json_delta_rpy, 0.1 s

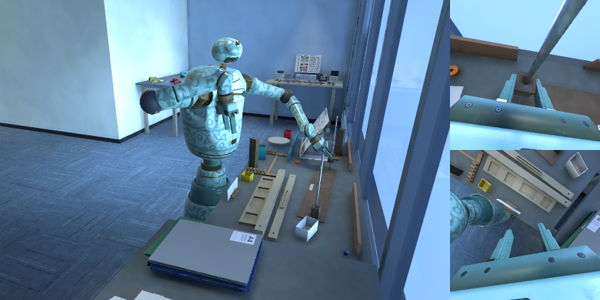R 320 -340 381, 10 16 -98, 84 -55 0, 51. L 624 341 93, 74 9 -66, 11 -99 0, 34. Base. Camera 927 -1416 744, -47 81 -35, 86 51 2

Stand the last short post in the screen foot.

{"left": {"position": {"x": 0.0, "y": 0.0, "z": -12.1}, "grip": 0.00}}
